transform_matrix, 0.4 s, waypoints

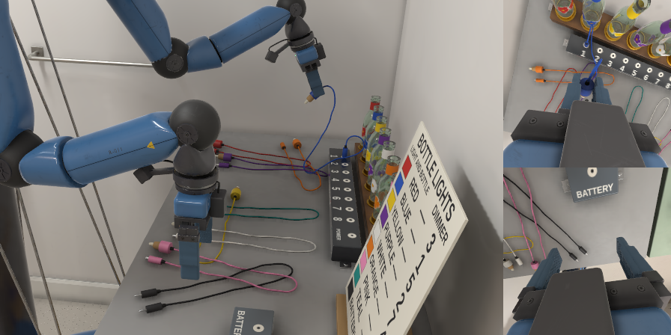R 420 -251 158, 0 0 -100, 0 -100 0, 94. L 602 426 238, 37 7 -93, 18 -98 0, 23. Base. Camera 582 -996 675, -9 90 -43, 99 12 3
right matrix: 1.000 0.001 0.002 0.420 0.001 -1.000 0.004 -0.251 0.002 -0.004 -1.000 0.158; gripper: 0.094
left matrix: 0.913 0.178 0.366 0.602 0.165 -0.984 0.066 0.426 0.372 0.000 -0.928 0.238; gripper: 0.023
base: 0.000 0.000 0.000

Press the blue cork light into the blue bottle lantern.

right matrix: 1.000 0.000 0.007 0.419 0.000 -1.000 0.000 -0.251 0.007 0.000 -1.000 0.157
left matrix: 0.796 0.178 0.578 0.700 0.142 -0.984 0.106 0.448 0.588 -0.002 -0.809 0.268; gripper: 0.000
base: 0.000 0.001 -0.001
